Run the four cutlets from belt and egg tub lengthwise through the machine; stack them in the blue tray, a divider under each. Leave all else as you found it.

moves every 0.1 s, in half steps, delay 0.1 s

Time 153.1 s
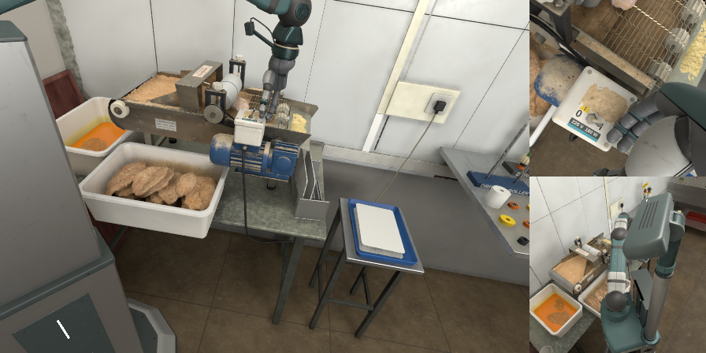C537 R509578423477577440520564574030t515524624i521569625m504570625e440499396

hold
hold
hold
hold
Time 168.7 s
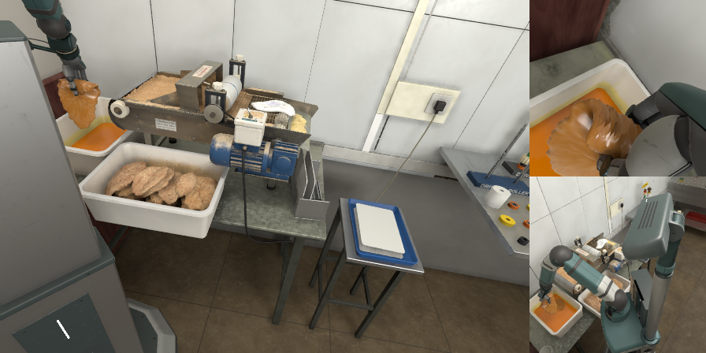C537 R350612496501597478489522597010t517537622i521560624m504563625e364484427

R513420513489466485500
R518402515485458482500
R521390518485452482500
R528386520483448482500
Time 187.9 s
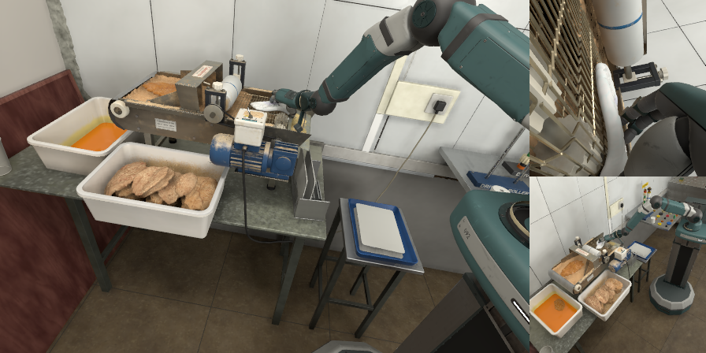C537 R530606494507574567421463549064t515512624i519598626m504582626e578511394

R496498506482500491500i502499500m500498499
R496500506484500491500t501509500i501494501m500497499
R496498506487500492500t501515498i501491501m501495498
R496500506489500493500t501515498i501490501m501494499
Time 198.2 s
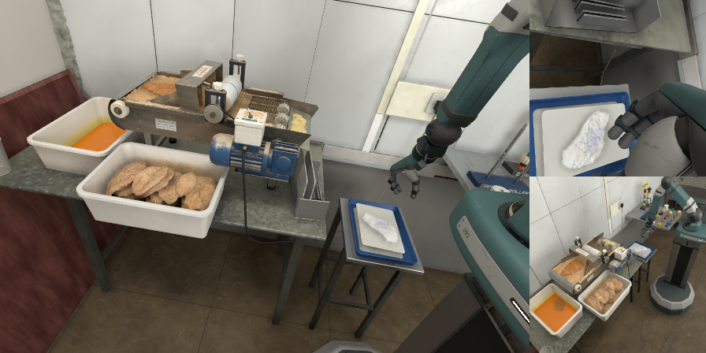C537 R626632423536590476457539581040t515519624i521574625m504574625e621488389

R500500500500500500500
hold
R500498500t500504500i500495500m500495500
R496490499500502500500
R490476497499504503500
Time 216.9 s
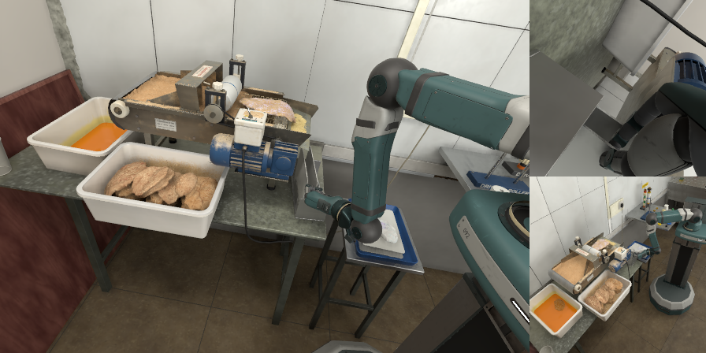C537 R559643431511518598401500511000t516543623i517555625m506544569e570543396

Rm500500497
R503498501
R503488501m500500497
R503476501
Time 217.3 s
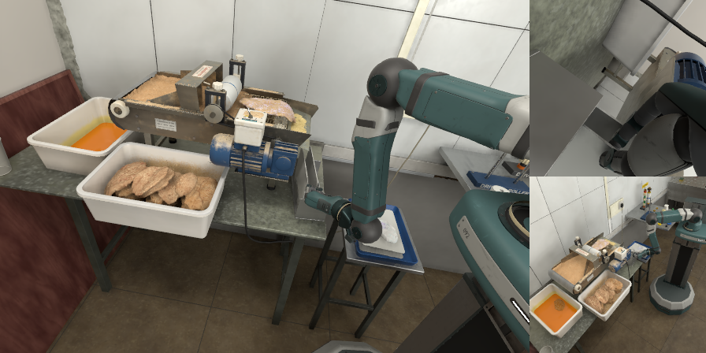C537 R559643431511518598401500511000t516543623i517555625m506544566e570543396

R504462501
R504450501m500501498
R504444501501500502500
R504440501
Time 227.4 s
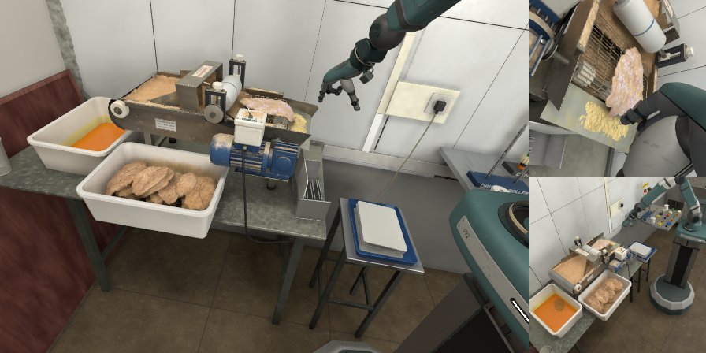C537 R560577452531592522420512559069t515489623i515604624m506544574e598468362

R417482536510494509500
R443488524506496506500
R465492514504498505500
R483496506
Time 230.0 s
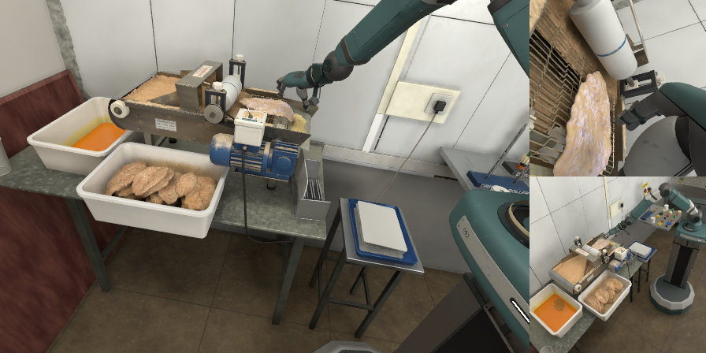C537 R533592478512586550419479555096t516490624i520599626m504604625e583490383

R488550521518500509500
R494542508513500506500
R498534501510500505500
R499526498508500504500
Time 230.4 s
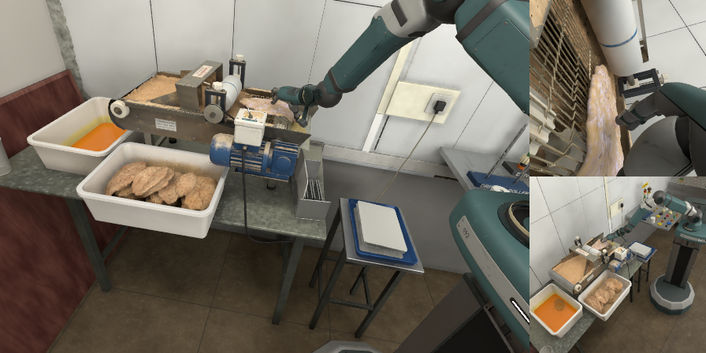C537 R530603485507579561421467551096t516490624i520599626m504604625e579502389

R499518498505500503500
Ri502504499
hold
Ri503503499
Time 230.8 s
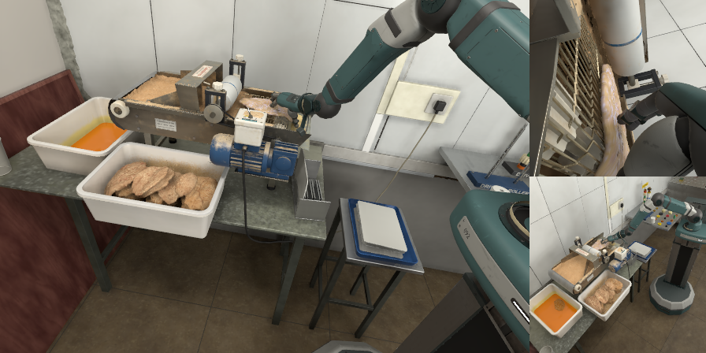C537 R530606484504576565422463550096t515490624i519602625m504604625e578505391

hold
R499506503499500498500t500514501i502489501m500489500
R496508506502500499500
R494510506502500499500t500512500i501489500m500489500
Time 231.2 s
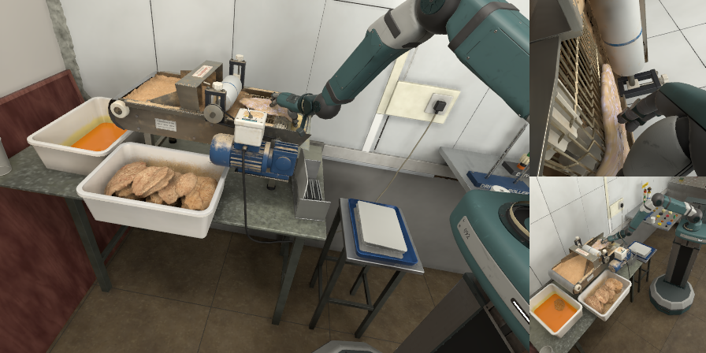C537 R530606485504576565422462549087t516497625i520600625m504598626e578506391

R495508504t499509499i501501500m500488500
R497506503499500498500t499511500m500488500
R497504503t500506500m500488500
R496502506494500496500t500505500m500495500
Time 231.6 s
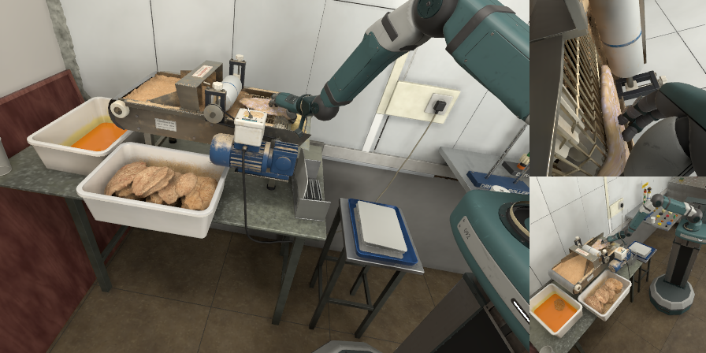C537 R529607486503575567422460548069t515509625i519600625m504585626e577507391

R494498506489500491500m500495500
R494496506484500491500
R494494506482500489500t500504500
R494494506482500489500
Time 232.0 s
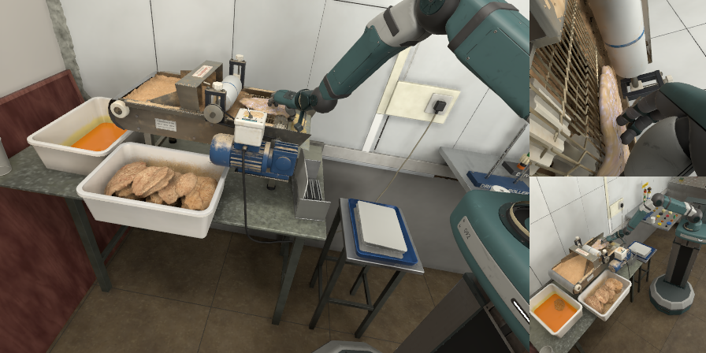C537 R528606486506579561420467551066t515509624i519599625m504581626e578506391

R494496506484500491500
R496496506487500492500i502498501m500498499
R495496504489498493500t500509499i502493501m500496498
R493498504491498492500t501515498i501490501m500494498
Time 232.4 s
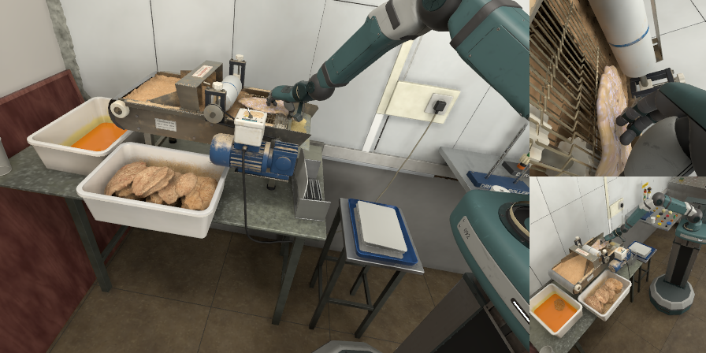C537 R527604487510584553419477553063t515510624i519597626m504580625e578504390

R494500506492500494500t501516498i501491501m500494499
R496500506492500496500t501514499i501491501m500494500
R497502503t500512499i501491500m500494500
R499504503497500497500m500494500
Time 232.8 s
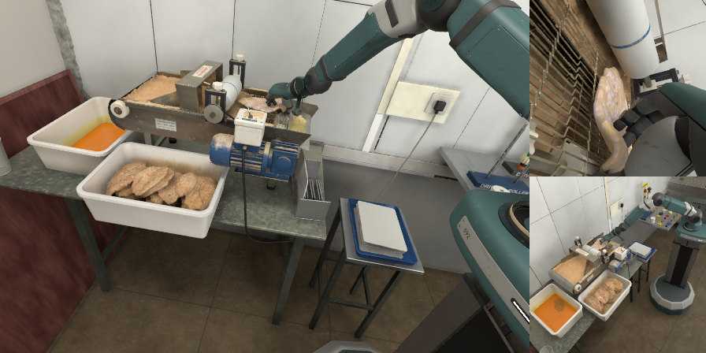C537 R526603488512586549418481554046t516521624i519589627m504574625e577505390

Rt500511498i501493499m500494499
Ri501493499m500494499
Rt501507499i501495500
Rt501505500i501497500m500495500
R498504501t501507499i501496500
R496504501497500499500t501512498i501492500m501493499
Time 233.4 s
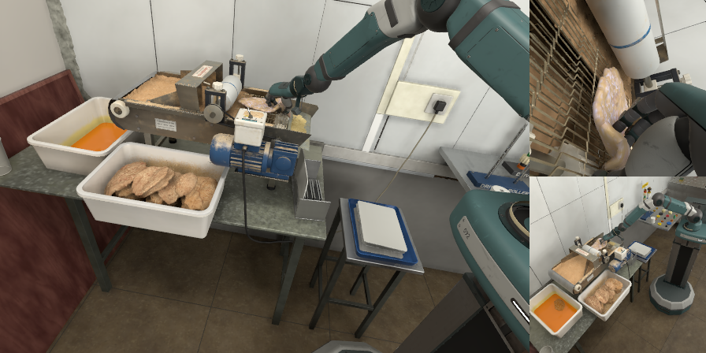C537 R525603488513586549418481554040t515523624i520586626m504570625e577505390

R495504504t501515497i501491500m501492498
R493504504500500500500i501491500
R494504502502498499500t501514497i501492499m500493498
R494502502502498499500t501513497i501492499m500492498
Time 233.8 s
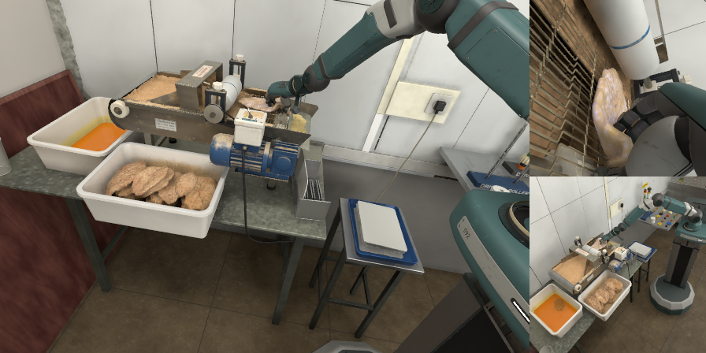C537 R524603489512586549418481554032t515527623i520581626m504567625e577506390

R494500502t501511497
R494500502t501510497i500493499m500493498
R495502504t500509498m500493499
R495502504i500495499
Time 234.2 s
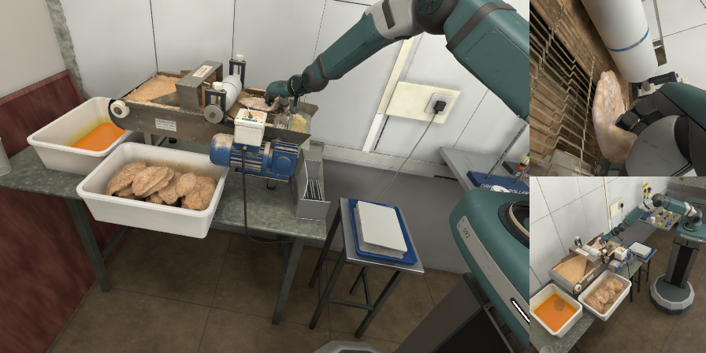C537 R523602489512586550418480553020t516534622i521575625m504563624e577506390

R494500502t500508498m500494499
R496500501t500509498i501495500m501494499
R496502501500500500500m501494499
Rt500509497m501493498
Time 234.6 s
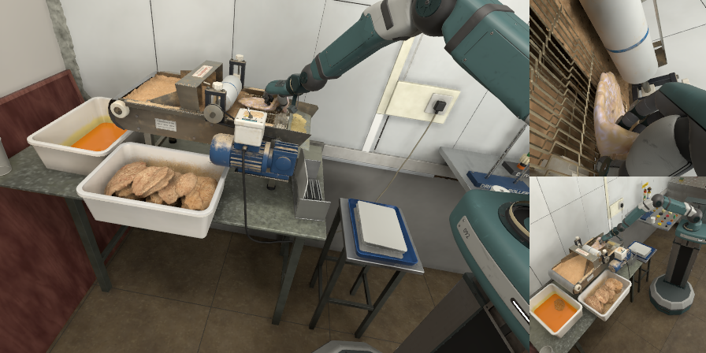C537 R522602490512586550417480553015t517536622i520572624m504560625e576507391

R498502501t500510497i500496499m500492498
Ri500495499
hold
R500500500t500510497m500492497
R498494501t500511497
R496486499497500499500i500496499
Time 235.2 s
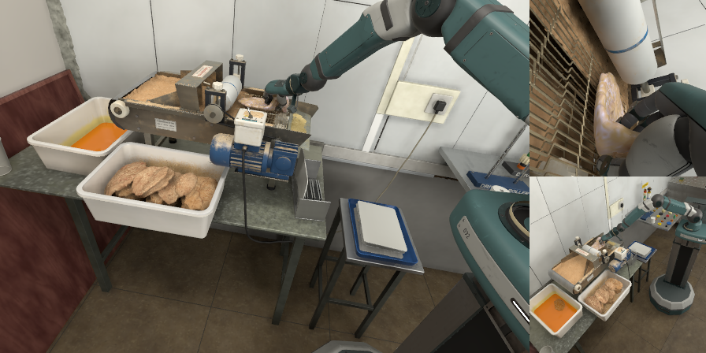C537 R522602490511586550417480553012t517537623i521569624m504558626e576507391

R491470499496500499500t499509498i500498500
R489456499496500501500t499504499i500501500m501494498
R489450499496500501500t498502499
R489448499496500501500t498504499m501493498
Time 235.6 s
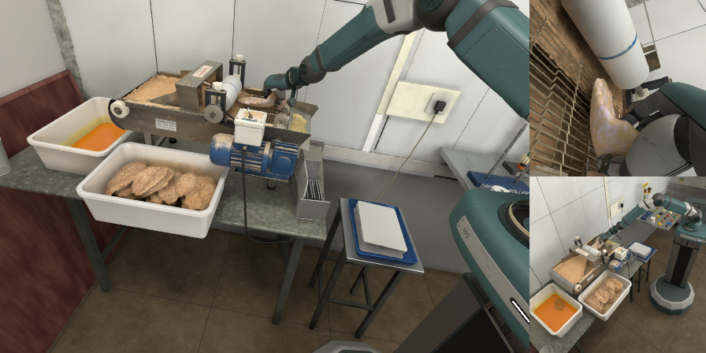C537 R520597490511587548417481553010t517538623i521568624m503559626e576504389

R491460499t499506498i500499500m501492497
R494472500498500501500t499508498i500498500
R497486499t499509497i500497500m501491496
Rt499510497i500496500
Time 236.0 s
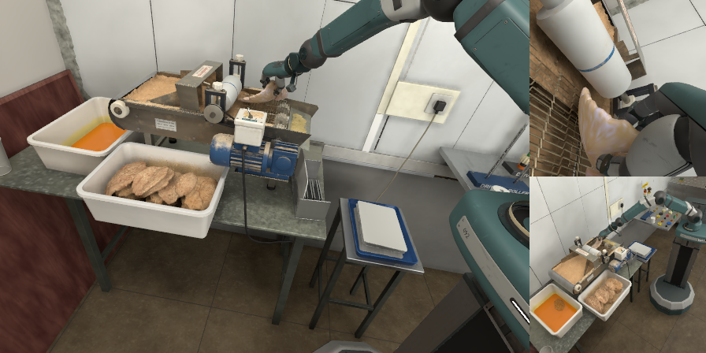C537 R518588490511588546418482554010t517538623i521568624m504559627e577500387

Rt499511496i500495499m500490496
R500498500t499511496i500495499m500489496
R500496500t499511496
R502490499498502501500
R504478499496502501500
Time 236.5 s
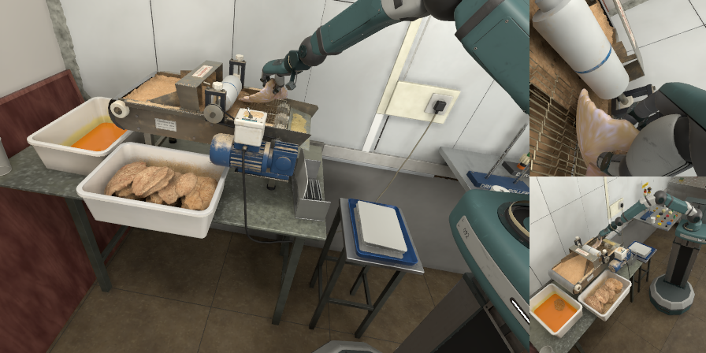C537 R518587490511588546418482554007t518540623i521566624m503558628e577500387

R504460499495504504500
R505444496491508505500
R507436496489508506500
R506436498491508505500
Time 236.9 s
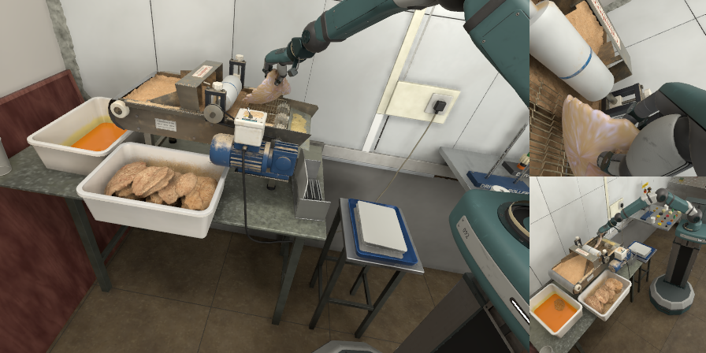C537 R519578489510591541421483559007t518541623i521566624m503558628e578496385

R504450499493506504500
R504468499494504502500
R502484499
hold
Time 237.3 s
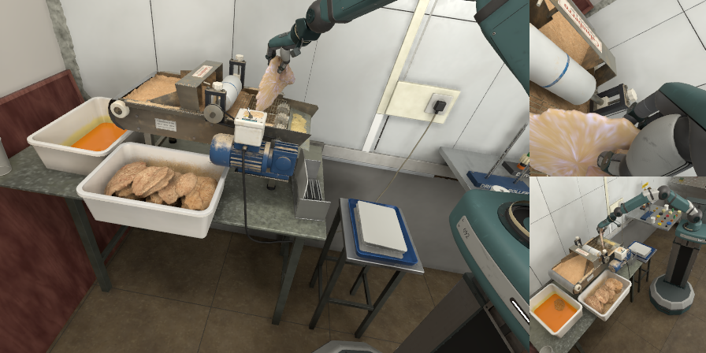C537 R520569489510593536424484563006t518541623i521566624m503558628e580492383

hold
R499498498
hold
hold
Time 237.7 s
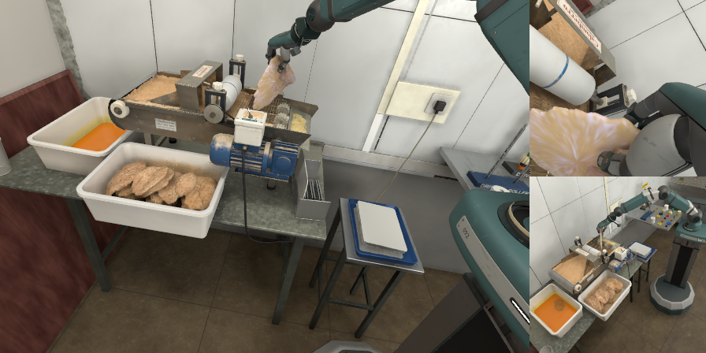C537 R520569488510593536424484563006t518541623i521566624m503558628e580492383

R511500496498504501500
R525500494496506501500
R548502486492512503500
R569504481487518504500
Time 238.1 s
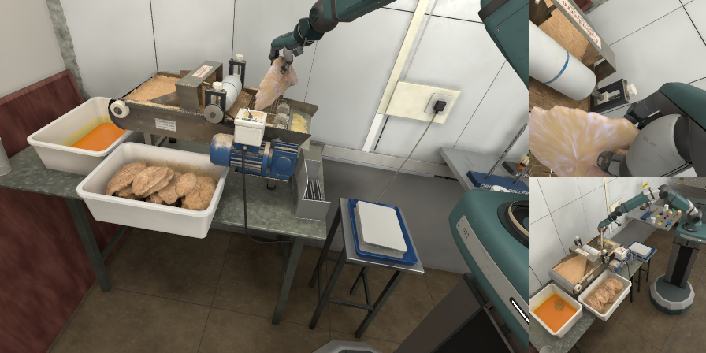C537 R523570487510594534426485565006t518541623i521566624m503558628e581491382

R592510473483524506500
R610512469480528505500
R620512468479532505500
R622512467479534507500
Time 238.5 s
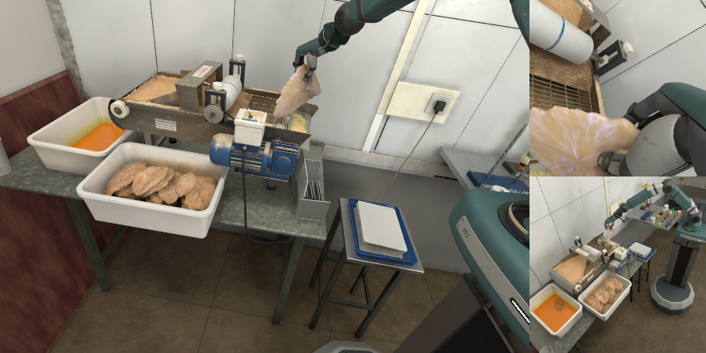C537 R544572481511598519440491579006t518541623i521566624m503558628e589483379

R624512467479536507500
R624514467479536507500
R624518468477538508500
R623524471477540508500
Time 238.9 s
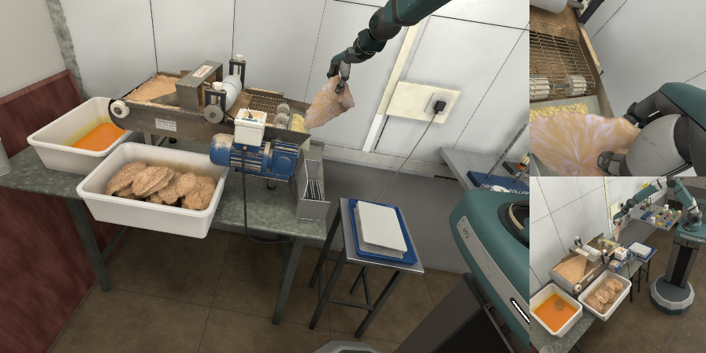C537 R570576473508600502463501593006t518541623i521566624m503558628e599476375

R622534474478544510500
R622546474479546511500
R616556475479548511500
R611564479480548511500
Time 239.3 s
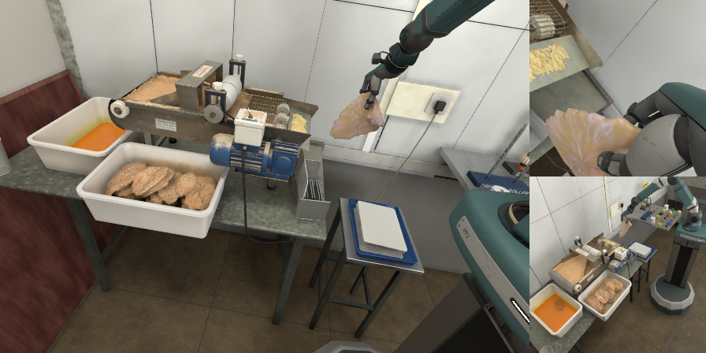C537 R595584466497599484495515599006t518541623i521566624m503558628e608475375

R606570481480548511500
R600576483483550512500m501489495
R596578484483550512500
R595580482482548510500
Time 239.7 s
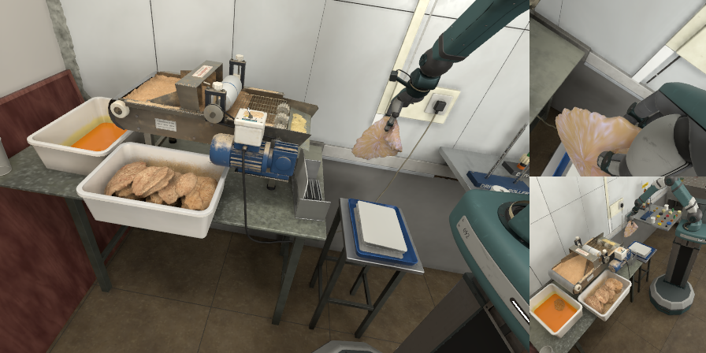C537 R615600462480595475530530591006t518541623i521566624m503558628e616481382

R593584481484548510500
R587590481486546509500
R574594481488540508500
R559598480491534505500
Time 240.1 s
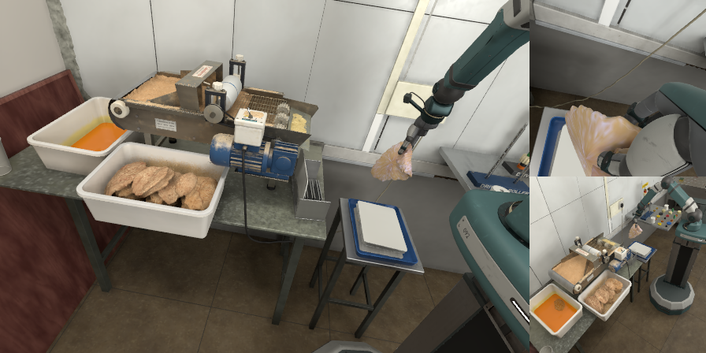C537 R633619458463589474555544571006t518541623i521566624m503558628e627492391

R544600479493526504500
R533600478495520504500
R528592482497518503500
R524580483497516503500
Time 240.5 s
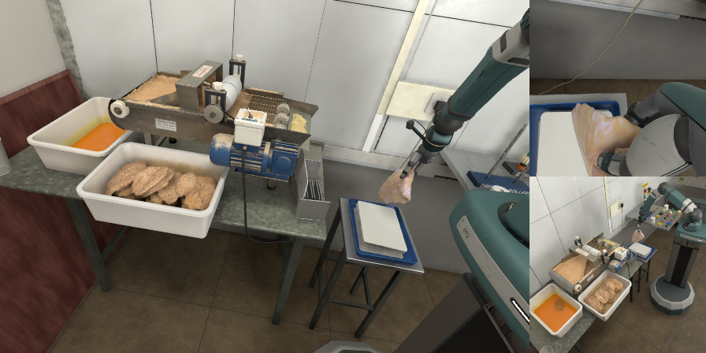C537 R642641454455586476566550556006t518541623i521566624m503558628e635507398

R517556488498510501500
R512534492498506501500
R505514496
hold
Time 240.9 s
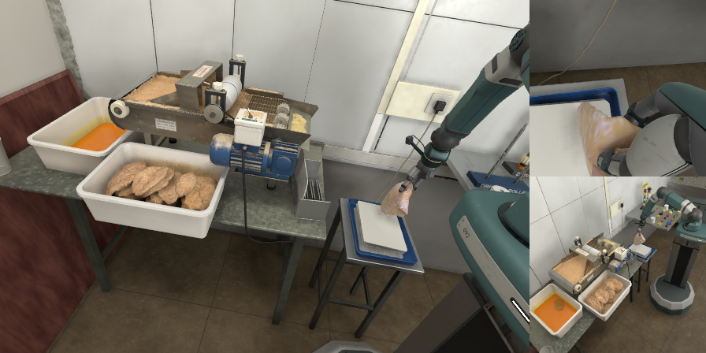C537 R645653452453585478569552550006t518541623i521566624m503558628e638518401

hold
hold
hold
hold
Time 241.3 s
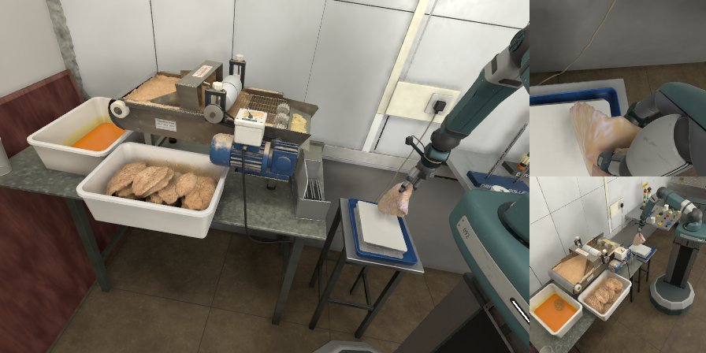C537 R645653452453585478569551551006t518541623i521566624m503558628e638518401

hold
hold
hold
hold
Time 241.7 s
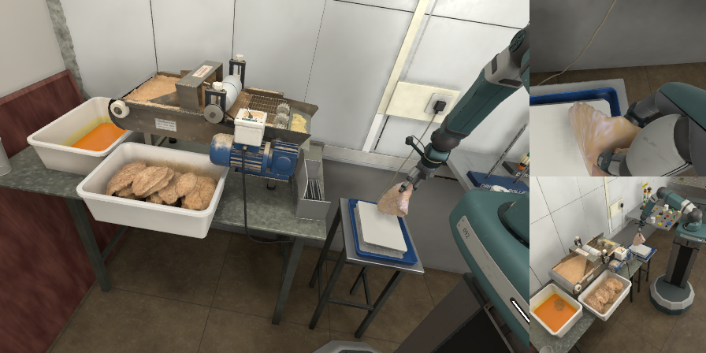C537 R645653452453585478569551551006t518541623i521566624m503558628e638518401

hold
hold
hold
hold
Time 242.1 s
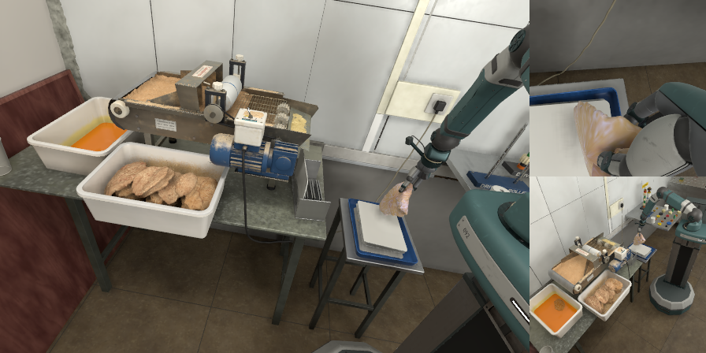C537 R645653452453585478569551551006t518541623i521566624m503558628e638518401

hold
hold
hold
hold
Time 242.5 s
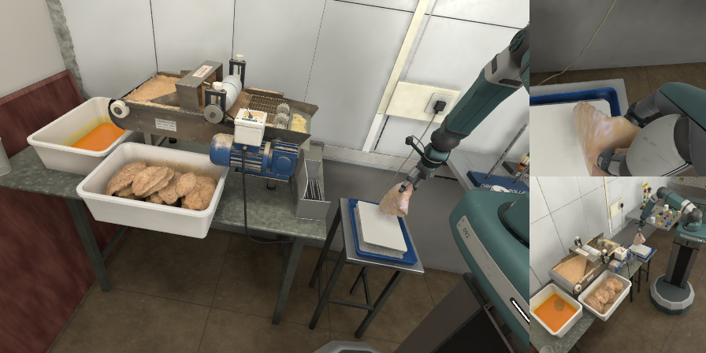C537 R645653452453585478569551551006t518541623i521566624m503558628e638518401

hold
hold
hold
hold
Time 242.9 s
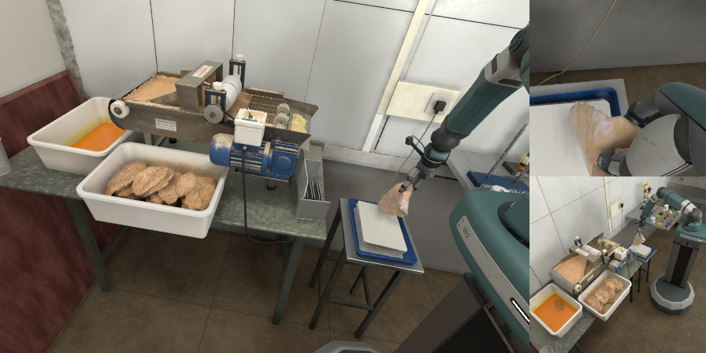C537 R645653452453585478569551551006t518541623i521566624m503558628e638518401

hold
hold
hold
hold
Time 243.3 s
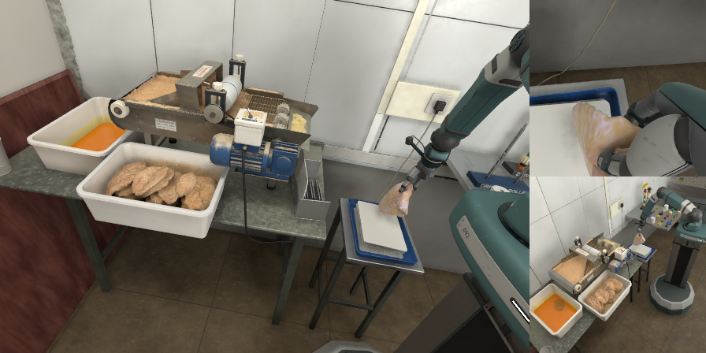C537 R645653452453585478569551551006t518541623i521566624m503558628e638518401

hold
hold
hold
hold
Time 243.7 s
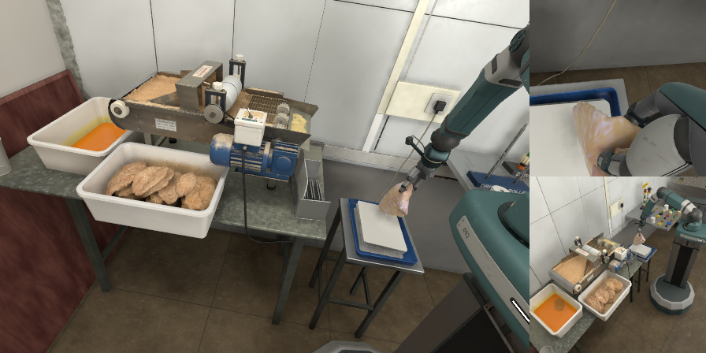C537 R645653452453585478569551551006t518541623i521566624m503558628e638518401

hold
hold
hold
hold
R508502504498496501500
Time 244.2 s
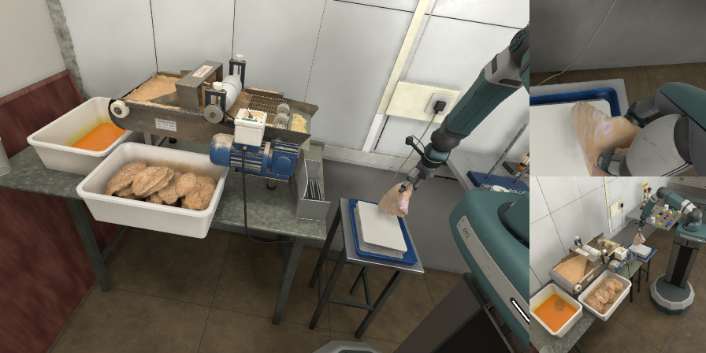C537 R645653452453585478569551551006t518541623i521566624m503558628e638518401

R518506511496492499500
R534512520490484501500
R548516528486476503500
R548524528484474503500
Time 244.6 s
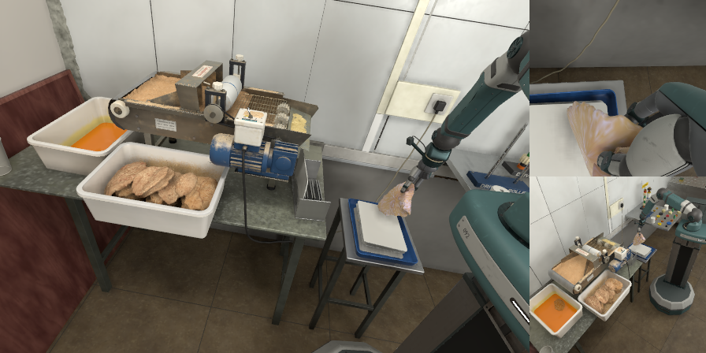C537 R649654454454584471566554553006t518541623i521566624m503558628e640523402

R537528521485476505500
R507530502489484504500
R478532486492492503500
R463530477496496501500
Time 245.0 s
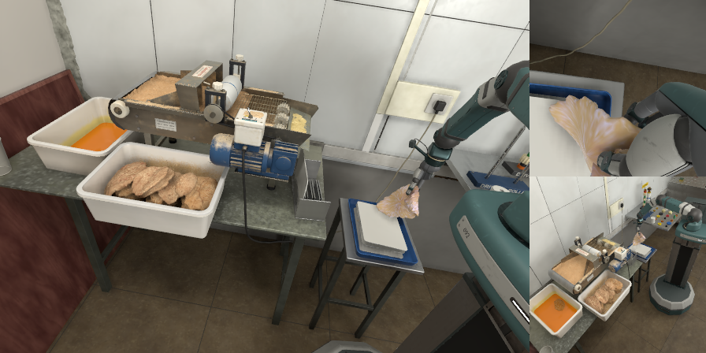C537 R656660457458579455555562557006t518541623i521566624m503558628e644538403

R457528472i500496499
R456526469498500501500t499510497
R456526469t499508498i500498500m501490496
R459526472t498504499i500501500m501492496
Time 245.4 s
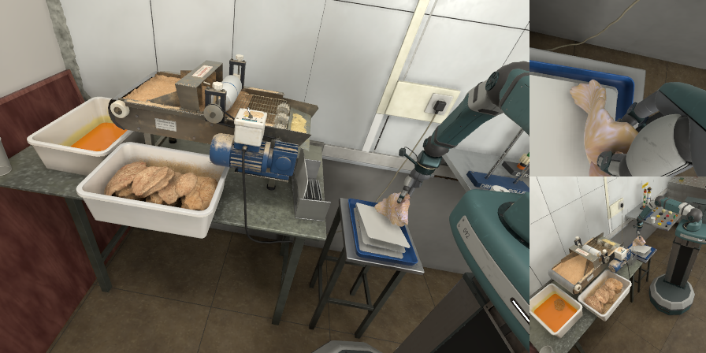C537 R647666451458577452553563556006t518540623i521566624m503558628e640539404

R460526476t498504499
R462524475m501491496
R464524474
R469520477
